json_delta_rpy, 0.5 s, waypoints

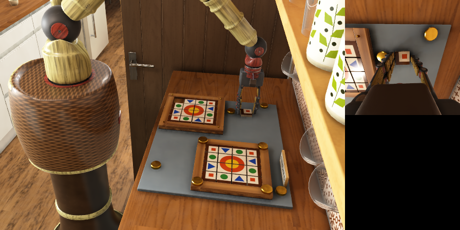R 730 91 38, 0 0 -100, 99 -13 0, 52. Base. Camera 385 -1160 843, 2 83 -55, 100 -2 0

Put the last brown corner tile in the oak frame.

{"arm": {"position": {"x": 0.1, "y": 0.0, "z": -0.2}, "rotation": {"roll": 0.1, "pitch": -0.1, "yaw": 0.0}, "grip": 0.28}, "base": {"forward": -0.1, "left": -0.2, "turn_left": 0.0}}
